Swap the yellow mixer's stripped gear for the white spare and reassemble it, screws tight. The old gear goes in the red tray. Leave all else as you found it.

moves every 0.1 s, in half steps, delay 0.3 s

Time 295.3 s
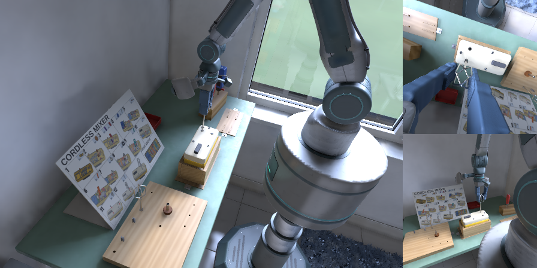C541 R514659467500600500468500405027e562514446

R502528500
R502520500
hold
R504520500498500502500
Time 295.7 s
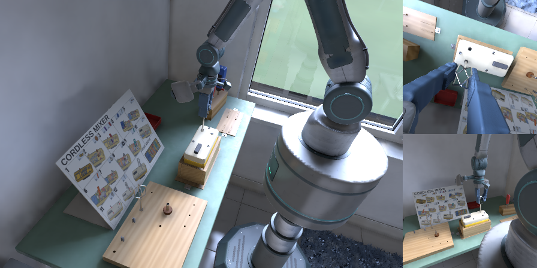C541 R514661467501600501468501405027e560516446

hold
hold
R504512500
R504506500
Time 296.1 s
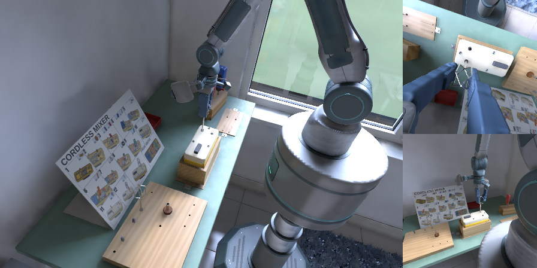C541 R514661467500600501468501405026e560516446

R502500500
R502496498
hold
hold
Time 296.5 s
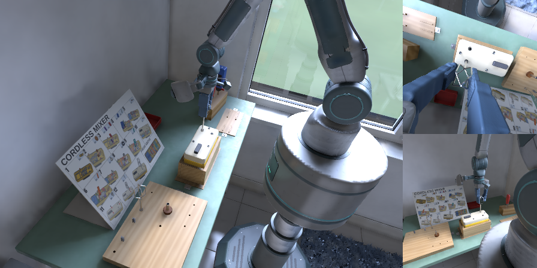C541 R514661467500600500468500405026e560516447

hold
hold
R502498498500500500519
hold
hold
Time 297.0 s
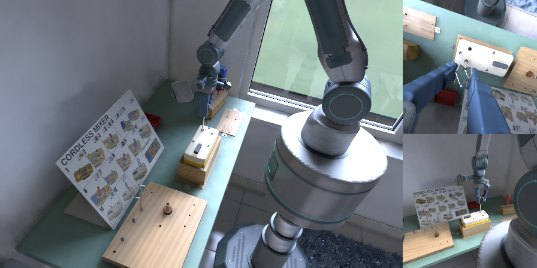C541 R514661467500600500468500405026e560515446

hold
R502498500
hold
hold
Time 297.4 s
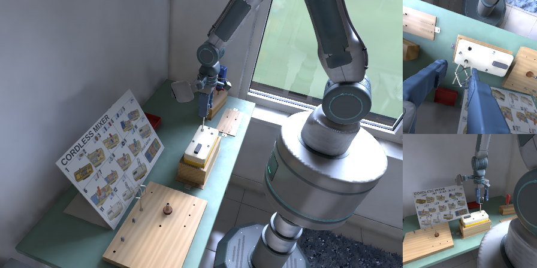C541 R514661467500600500468500405046e560515446

R502498496
R500498492
hold
hold
hold
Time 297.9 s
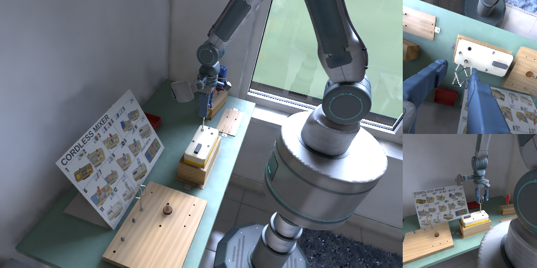C541 R514661466500600500468500405046e560515446

R502480498
R502456498
R502432498
R500420496
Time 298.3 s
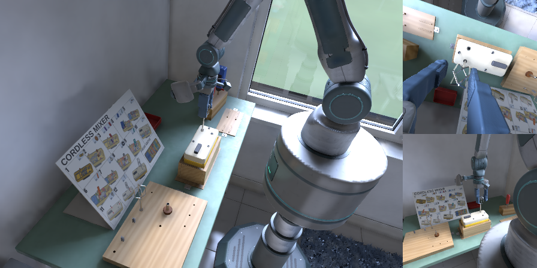C541 R513660466500600500468500405046e561515445

R494430484
R483452468
R469484447
R458512429
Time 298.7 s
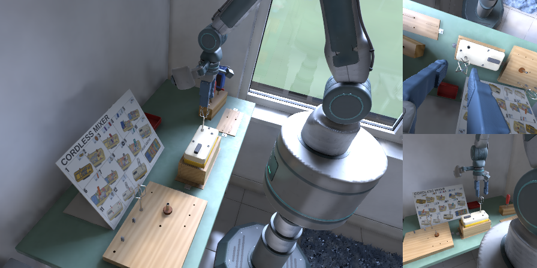C541 R513644465500600500468500405046e571508440

R454526419
R450528415
R450530413
R450532413
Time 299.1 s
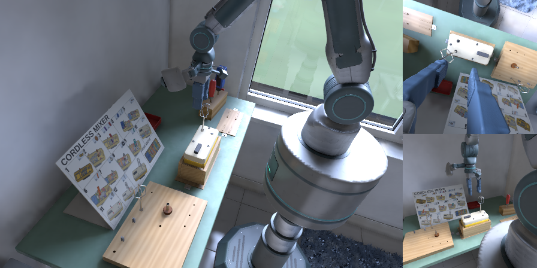C541 R504645451501600501468501405046e566510435

R450532413
R450532413
R450532413
R448532413
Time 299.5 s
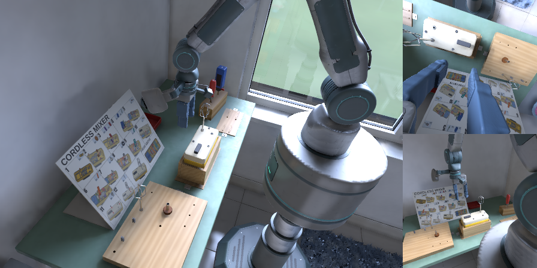C541 R493652432501600501468501405046e555516427

R448532413
R450532415
R450532415
R450532415
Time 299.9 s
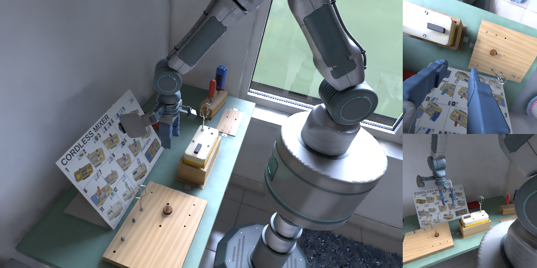C541 R481660412501600501468501405046e545524417

R452530421
R456528429498498502500
R467522445
R477520461
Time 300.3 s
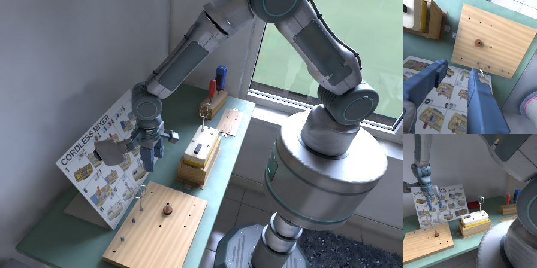C541 R470667394501600501468501405046e536535407

R490532480
R498548494
R500558502
R502560504
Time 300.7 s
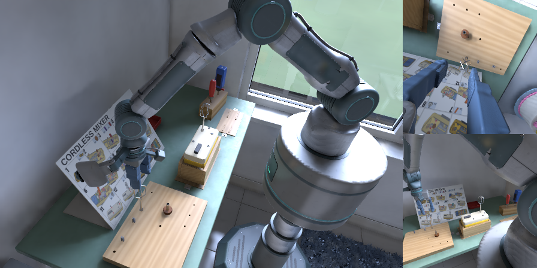C541 R465674384501600500469500405046e531543402

R504546506
R506524508
R506508506
R504500504
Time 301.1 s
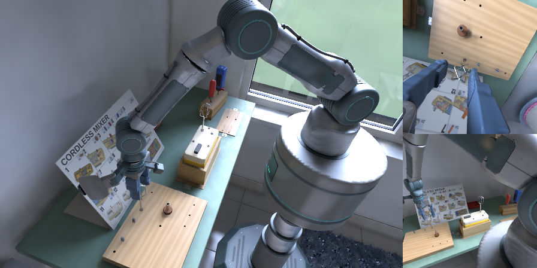C541 R465686384501600500469500405046e527551401

hold
R502496502500500500460
R502498502500500500460
R502498500500500500460
R502496500500500500462
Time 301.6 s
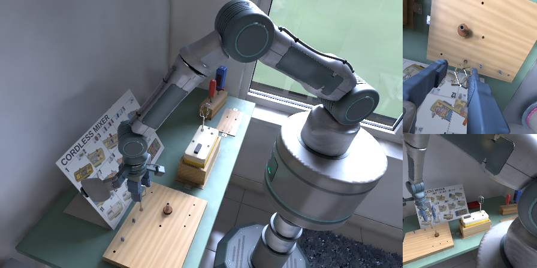C541 R465687385500600500469500405046e526551401

hold
hold
hold
hold
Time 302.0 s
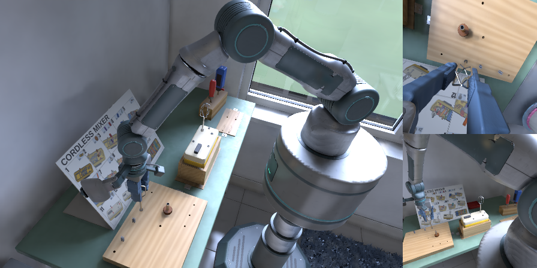C541 R465688385500600500469500405027e526551401

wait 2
R502486500
R502476500
R502472502
R502468502
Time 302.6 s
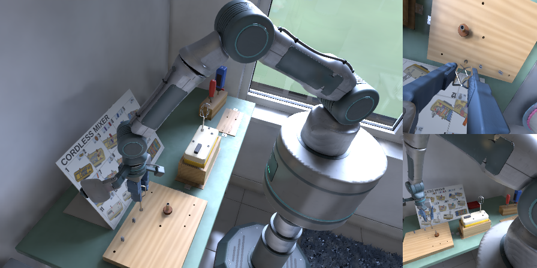C541 R465687385501600501469501405026e527551401

R504454502
R508440508
R521438528
R537446547
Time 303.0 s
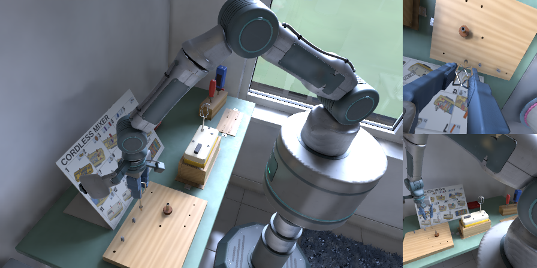C541 R465681385500600500469500405026e529546402

R552452565
R562456579
R564456583
R564456581
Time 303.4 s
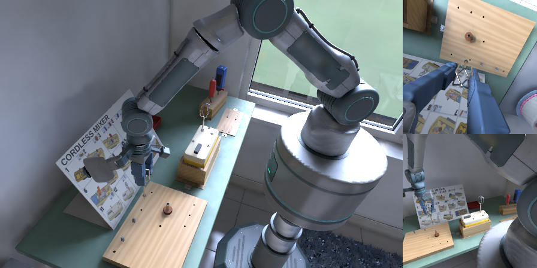C541 R470669392500600499469499405026e537534408

R564458581
R564458583502502498500
R564456583
R564458583
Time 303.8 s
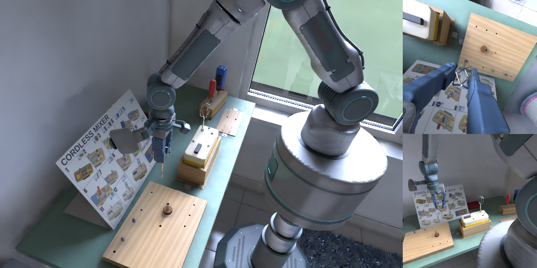C541 R483660410499600499469499405026e547522417

R566460582
R566464582
R564466585
R564468585
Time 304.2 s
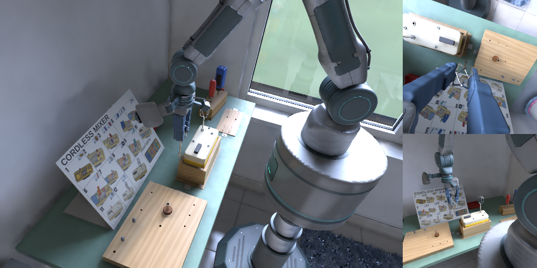C541 R497652427500600499468499405026e560513426

R566470584
R564472583
R560480577
R552492565
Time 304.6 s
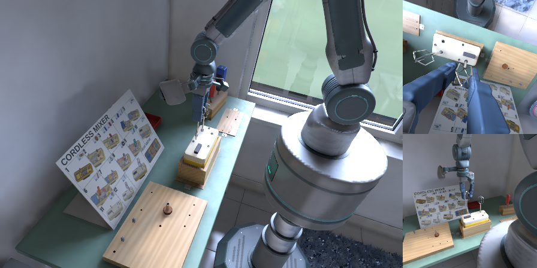C541 R511645446500600499468499405026e572506433

R535518545
R519542524
R506542510
R502528502
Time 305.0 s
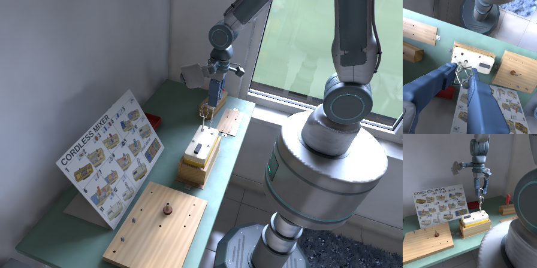C541 R523642461500600500468500405026e578505438

R504512498
hold
hold
hold
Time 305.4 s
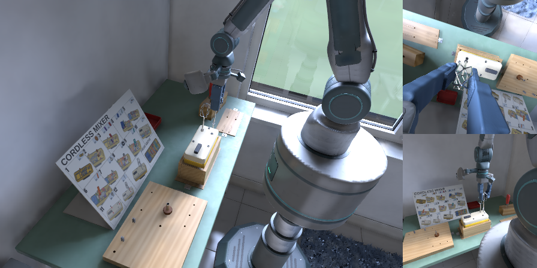C541 R524650463501600500468500405026e573507441

hold
hold
hold
R502500498
R502506498
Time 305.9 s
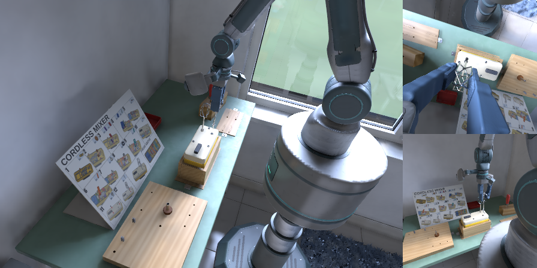C541 R524651463500600500468500405026e573507441

R502508498
R500510500
R500508500
R500508498
R502508498500502502500
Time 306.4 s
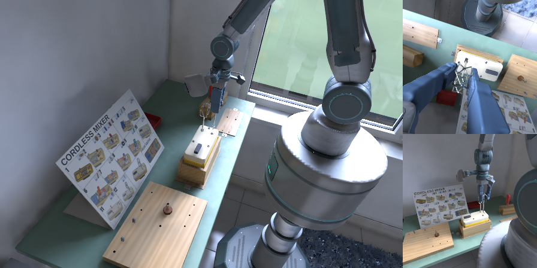C541 R524653463501600500468500405026e571508442

R502510498
R502510500
R502508498
R502508498
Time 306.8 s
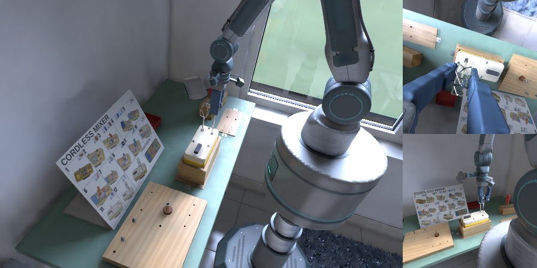C541 R524655463500600500467500406026e570509443

hold
R500500500
hold
hold
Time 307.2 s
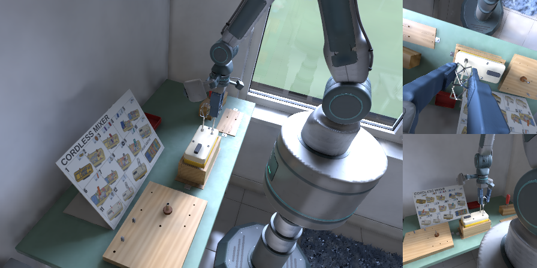C541 R524657463500600500467500406026e568510443

R502508498
R502516498
R502522498
R500524500
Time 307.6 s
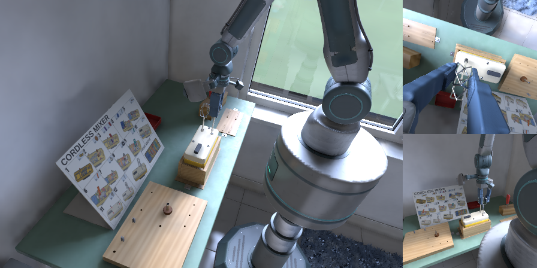C541 R524658463500600500467500406026e567511444

R502522500
R502526498
R502526498
hold
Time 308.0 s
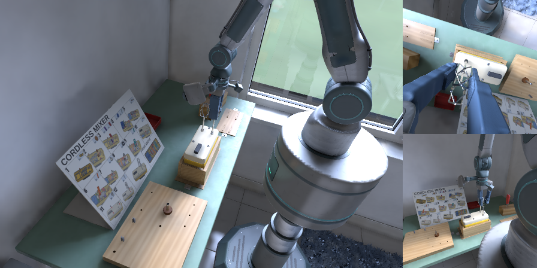C541 R523660463500600501467501406026e565512445

hold
R504510498
R504504498
R504498498
R504496498
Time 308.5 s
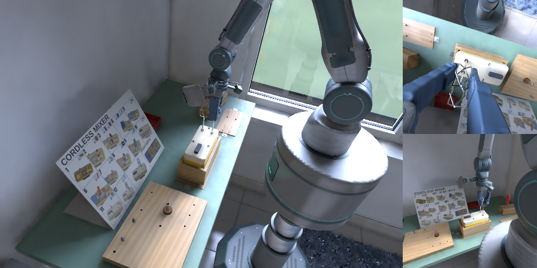C541 R523661463500600501467501406026e564513445

R504494498
hold
hold
R504496498
